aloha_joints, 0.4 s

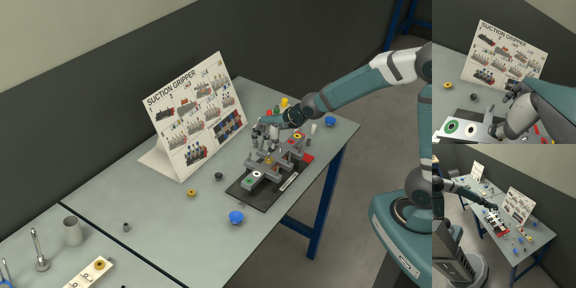R joints 55 8 130 2 24, 357 -380 975, 25 6 -97, 27 -96 1, 35, tips 15 12 124, 15 81 125, 7 43 74. Torso joints 593. Base. Camera 898 680 1906, -27 -74 -62, -95 31 5
[0.964, 0.140, 2.262, 0.043, 0.420, 0.36, 0.015, 0.012, 0.124, 0.015, 0.081, 0.125, 0.007, 0.043, 0.074, 0.593, 0.000, 0.000, 0.000]

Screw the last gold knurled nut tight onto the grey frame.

[0.825, 0.282, 2.052, 0.126, 0.271, 0.36, 0.015, 0.012, 0.124, 0.015, 0.081, 0.125, 0.007, 0.043, 0.073, 0.593, 0.000, 0.000, 0.000]
